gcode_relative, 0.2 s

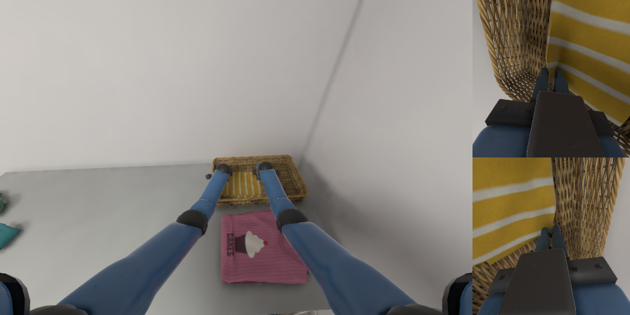R 796 -139 847, 59 4 -81, 80 5 59, 10. L 782 73 847, 59 4 -81, -80 -6 -59, 16. Base. Head 0 42. Camera 114 0 1600, 74 0 -67, 0 -100 0

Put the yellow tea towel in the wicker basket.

T1 G91 G1 X4.3 Y0.6 Z2.7 A-0.2 B0.0 C0.0 S21.8
T2 G91 G1 X4.3 Y0.0 Z3.1 A0.0 B0.0 C0.0 S22.4
